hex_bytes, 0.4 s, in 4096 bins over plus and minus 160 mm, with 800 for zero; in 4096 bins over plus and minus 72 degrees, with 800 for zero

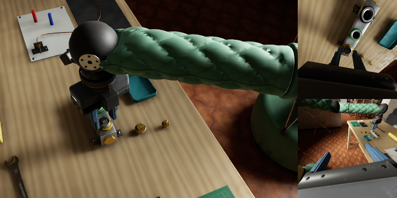R 175 433 1070, 13 38 -92, -94 -26 -24, 110. L -86 626 473, 0 100 0, 79 0 61, 34. Camera 693, 1 76 65, 100 -2 0

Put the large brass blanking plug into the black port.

8008018018008008000007E98436BA80780D67CB14
